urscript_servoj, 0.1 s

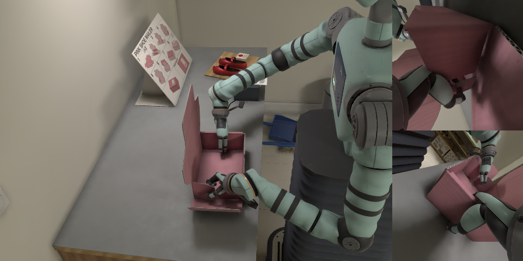R joints 38 36 -49 88 100 -74 -35, 416 -92 19, 1 -1 -100, -7 100 -1, 30, tips 12 18 105, 18 60 106, 3 61 105. L joints -2 16 -18 111 36 -52 -61, 442 153 38, 74 21 -64, -25 97 2, 0, tips 13 -28 90, 16 -41 90, 5 -38 53. Torso joints 343. Base. Camera 255 884 937, 20 -74 -64, -98 -19 -8
servoj([0.6690, 0.6306, -0.8633, 1.5277, 1.7508, -1.2932, -0.6085]) # right
rq_move(159) # right
set_thumb([0.012, 0.018, 0.105]) # right
set_index([0.018, 0.060, 0.106]) # right
set_middle([0.003, 0.061, 0.105]) # right
servoj([-0.0297, 0.2706, -0.3137, 1.9455, 0.6341, -0.9104, -1.0578]) # left
rq_move(255) # left
set_thumb([0.013, -0.028, 0.090]) # left
set_index([0.016, -0.041, 0.090]) # left
set_middle([0.005, -0.038, 0.053]) # left
set_torso([0.343])
set_base([0.000, 0.000, 0.0000])

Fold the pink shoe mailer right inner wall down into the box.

servoj([0.6635, 0.6320, -0.8551, 1.5236, 1.7613, -1.2894, -0.6258]) # right
rq_move(160) # right
set_thumb([0.012, 0.017, 0.105]) # right
servoj([-0.0312, 0.2740, -0.3148, 1.9364, 0.6323, -0.8871, -1.0704]) # left
rq_move(253) # left
set_thumb([0.015, -0.035, 0.088]) # left
set_index([0.017, -0.038, 0.089]) # left
set_middle([0.005, -0.038, 0.054]) # left
set_base([0.000, 0.000, 0.0004])
